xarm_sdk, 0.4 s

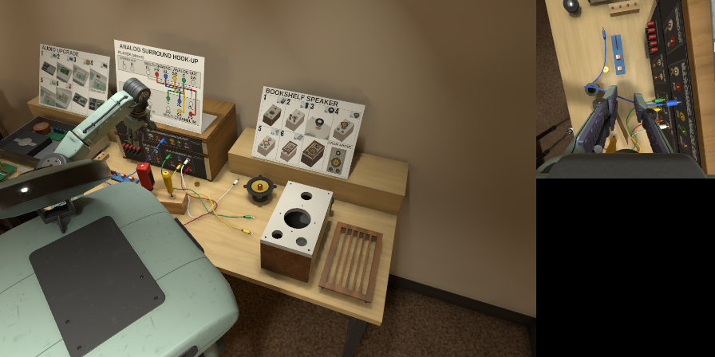R 697 -355 1063, 29 11 -95, 34 -94 0, 26. Base. Camera -506 -9 1921, 56 -47 -68, -64 -76 1
arm.set_servo_cartesian([697.0, -354.9, 1063.1, -179.8, -17.7, 19.6])
arm.set_gripper_position(187)
base.move(0.0, 0.0, 0.0)

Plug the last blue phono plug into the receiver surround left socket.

arm.set_servo_cartesian([702.8, -347.3, 1064.6, -180.3, -17.9, 24.7])
